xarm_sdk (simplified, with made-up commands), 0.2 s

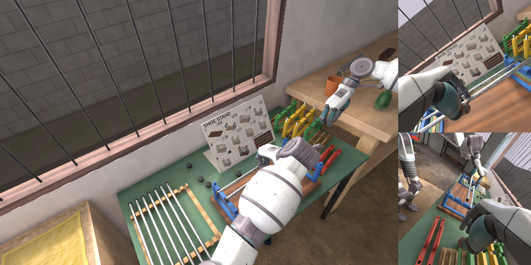R 590 -419 212, 0 0 -100, 8 100 0, 19, tips 22 38 153, 34 77 155, 9 78 155. L 570 1 190, 4 1 -100, -100 -1 -4, 8, tips 22 -43 153, 33 -72 155, 9 -71 155. Base. Camera 211 444 918, 68 -30 -67, -51 -85 -13
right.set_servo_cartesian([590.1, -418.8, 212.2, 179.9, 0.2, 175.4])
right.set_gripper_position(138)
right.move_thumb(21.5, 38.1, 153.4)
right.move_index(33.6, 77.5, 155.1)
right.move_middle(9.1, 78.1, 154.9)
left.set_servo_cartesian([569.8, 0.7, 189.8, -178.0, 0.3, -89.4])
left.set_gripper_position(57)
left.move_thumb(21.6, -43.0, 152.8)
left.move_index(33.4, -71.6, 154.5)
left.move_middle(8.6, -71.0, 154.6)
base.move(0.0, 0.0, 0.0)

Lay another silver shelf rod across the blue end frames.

right.set_servo_cartesian([589.8, -417.8, 212.7, 179.9, 0.3, 175.4])
right.set_gripper_position(137)
right.move_thumb(21.7, 38.5, 152.7)
right.move_index(33.6, 77.9, 154.7)
right.move_middle(9.1, 78.0, 155.0)
left.set_servo_cartesian([569.0, 1.0, 181.7, -178.0, 0.2, -89.4])
left.set_gripper_position(0)
left.move_thumb(22.4, -53.3, 149.8)
left.move_index(32.5, -66.8, 152.7)
left.move_middle(8.1, -65.6, 152.6)
base.move(0.0, 0.2, 0.0)
